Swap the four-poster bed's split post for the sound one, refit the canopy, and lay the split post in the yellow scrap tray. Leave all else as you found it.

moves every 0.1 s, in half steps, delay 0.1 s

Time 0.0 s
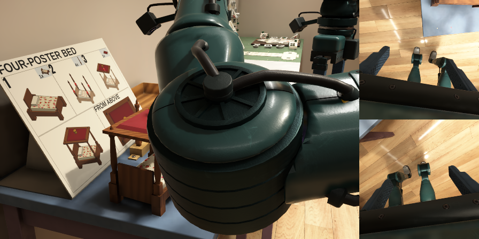C519 R574547421500600500562500579110e634516459 L507540367500600500562500578110e506517299

hold
B505500503
B516499510
B532498520
B546497528
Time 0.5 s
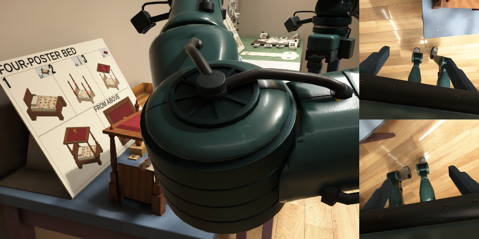C519 R569547422500600500560500580110e631516461 L504540367500600500561500579110e504517299

B555496533
B559496536
B556497534
B549497530
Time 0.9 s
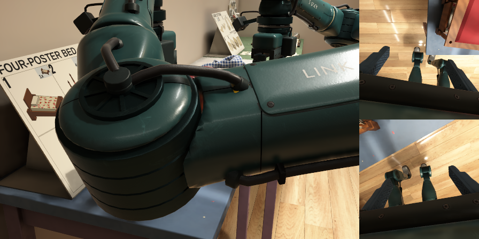C519 R543547432500600500552500585110e603516475 L483540370500600500553500585110e492517302

B536498522
B520499513
hold
hold
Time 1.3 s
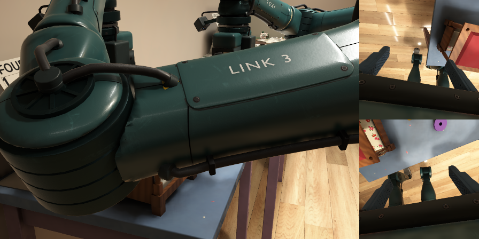C519 R527547436501600500547500588110e580516483 L471541371501600500548500588110e482517304

hold
hold
hold
hold
